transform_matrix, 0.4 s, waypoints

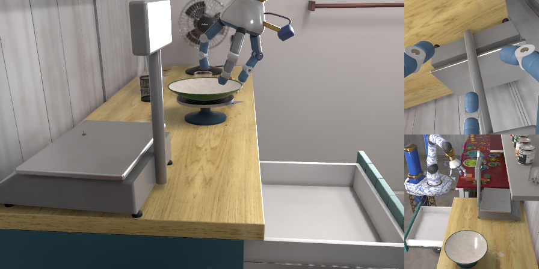R 489 -246 282, 34 9 -94, 55 79 28, 73, tips 0 -51 147, 36 21 147, -36 21 147. Camera 205 489 438, 39 -86 -34, -91 -41 -2
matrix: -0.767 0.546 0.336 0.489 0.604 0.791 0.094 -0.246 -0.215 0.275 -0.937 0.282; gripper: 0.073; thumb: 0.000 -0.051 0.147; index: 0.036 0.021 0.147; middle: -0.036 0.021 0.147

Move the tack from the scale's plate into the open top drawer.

matrix: -0.569 0.682 0.459 0.512 0.801 0.586 0.122 -0.284 -0.186 0.438 -0.880 0.260; gripper: 0.038; thumb: 0.000 -0.034 0.147; index: 0.018 0.011 0.147; middle: -0.018 0.011 0.147
